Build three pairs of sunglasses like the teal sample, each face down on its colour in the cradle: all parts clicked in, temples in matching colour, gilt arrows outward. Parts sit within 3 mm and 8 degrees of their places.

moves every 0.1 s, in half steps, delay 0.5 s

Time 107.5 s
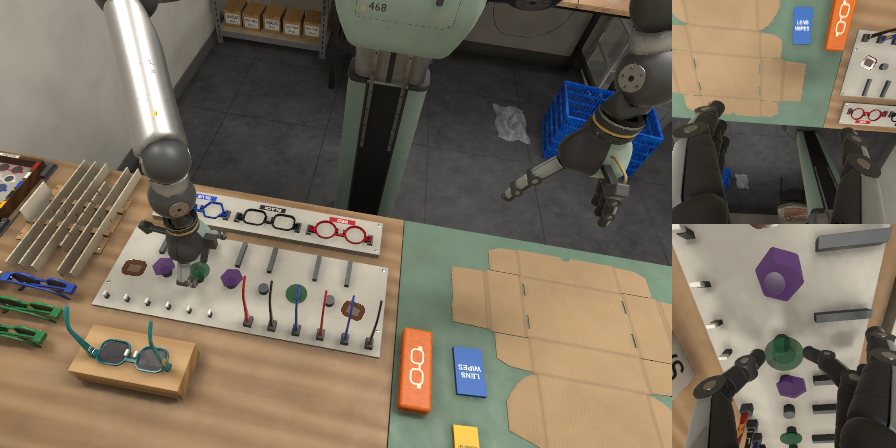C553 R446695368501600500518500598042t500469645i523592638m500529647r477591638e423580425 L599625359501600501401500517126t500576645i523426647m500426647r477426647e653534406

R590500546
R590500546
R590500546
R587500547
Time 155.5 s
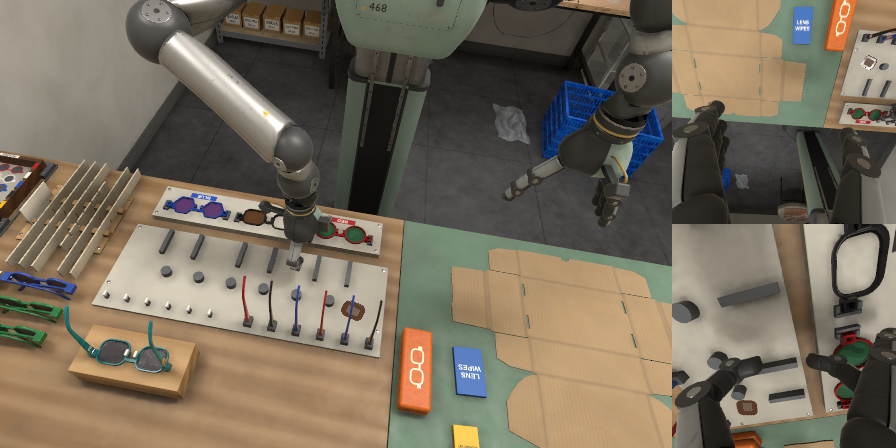C553 R502699376508600498534499594045t500468629i523601631m500531631r477601631e441594411 L599625359501600501401500517126t500576645i523426647m500426647r477426647e653535407

R541510453
R521518476498504499500
R506512490
hold
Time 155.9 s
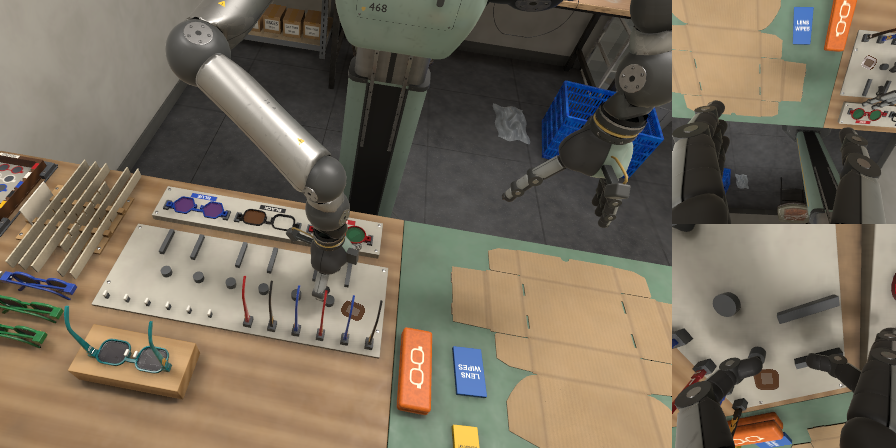C553 R517700358511599496541499591045t500468629i523601631m500531631r477601631e459597403 L600625358501600501401500517126t500576645i523426647m500426647r477426647e653535407

hold
hold
hold
hold
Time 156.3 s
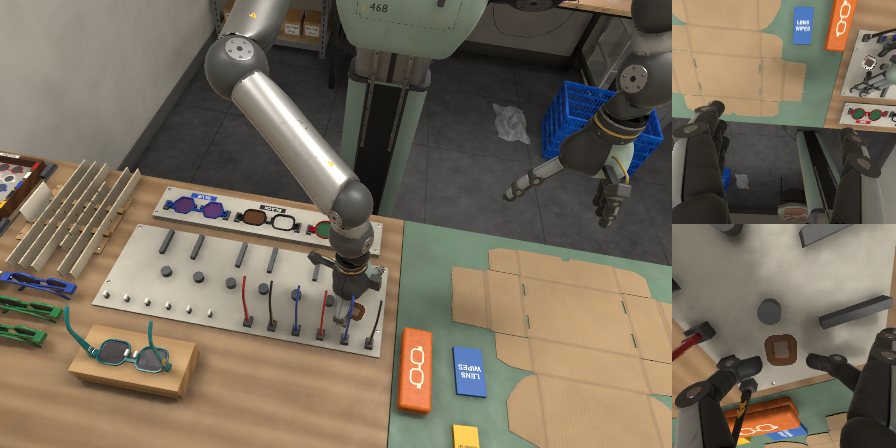C553 R525703349513599495545498589045t500468629i523601631m500531631r477601631e469600401 L600625358500600501401500517126t500576645i523426647m500426647r477426647e653535407

hold
hold
hold
hold
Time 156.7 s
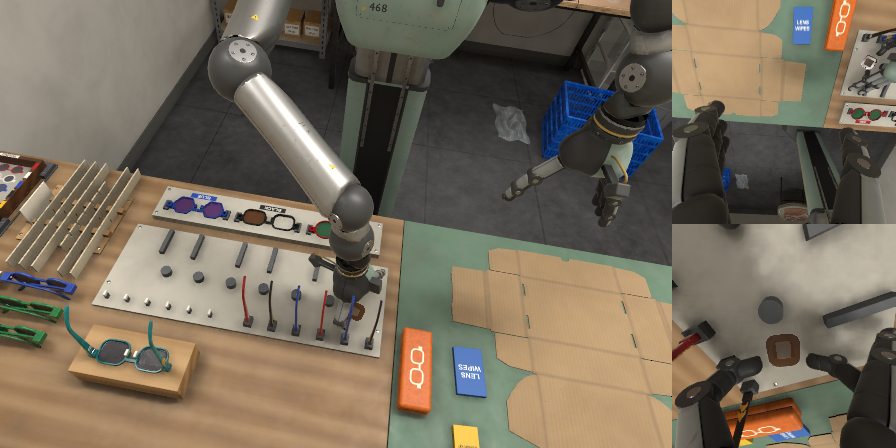C553 R525703349513599495545499589045t500468629i523601631m500531631r477601631e469600401 L600625359500600501401500517126t500576645i523426647m500426647r477426647e653535407

R496500505
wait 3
R500512503
R500524503t500503500i500502498m500498500r500502498
R500518503t500507500m500495500
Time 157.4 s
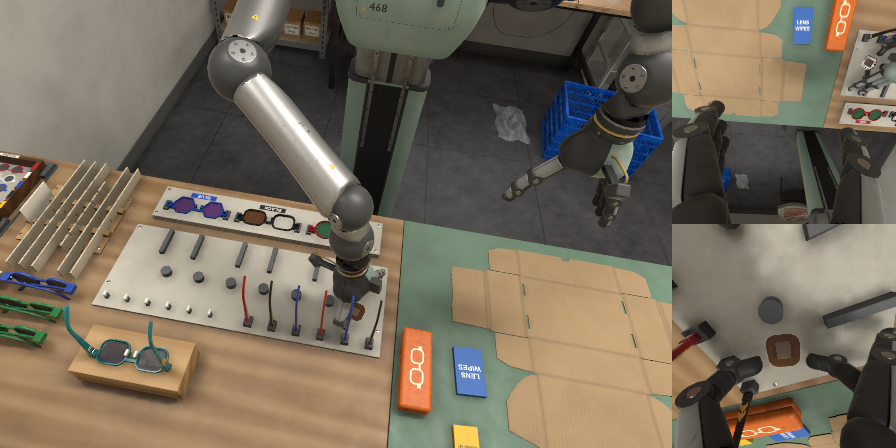C553 R525703349513599495545499589045t500468629i523601631m500531631r477601631e468600401 L600625359500600501401500517126t500576645i523426647m500426647r477426647e653535407

R500504500497500500500
R500502503m500495500
Rt500503500m500495500
Rt500502500m500495500
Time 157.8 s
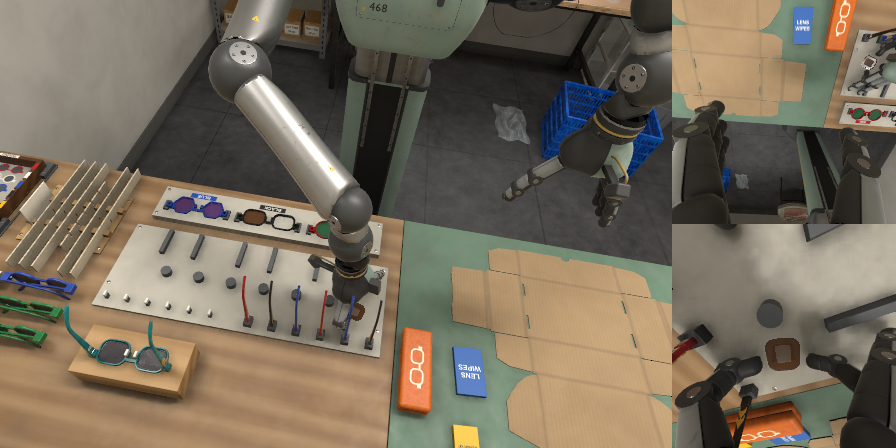C553 R525706349513599495545499589044t500468629i523601631m500530631r477601631e469602401 L600625359500600501401500517126t500576645i523426647m500426647r477426647e653535407

Rt500498500m500499500r500502498
Rt500499499i500498501m500497499r500499500
R499500502t500501499i500497503m500496499r500498501
R497486503i500496504m500497499r500498501
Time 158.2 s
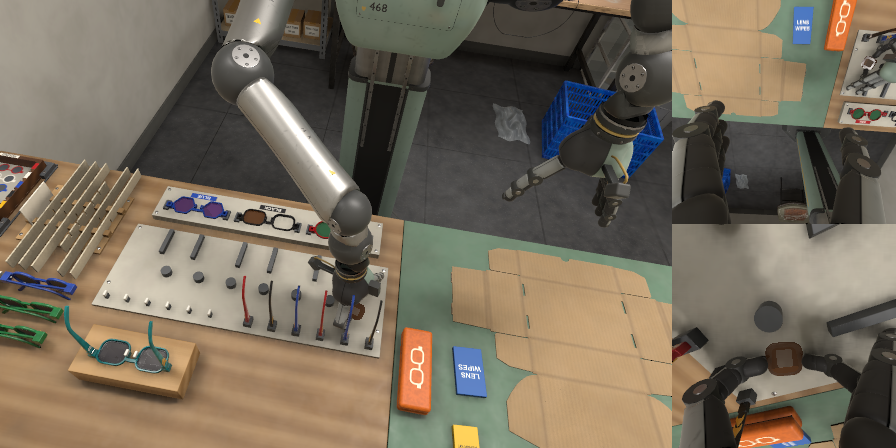C553 R525707349513599495545499589033t500474629i523602630m500525631r477600631e469602401 L600625359500600501401500517126t500576645i523426647m500426647r477426647e653535406

R496468507
R483454525498498499500i500497502r500502499
R466452545500496500500e437468511
R452468564500492500500i500498502e423472521
R445486575500486500500t500502499i500496503r500501499
R443496580500486500500
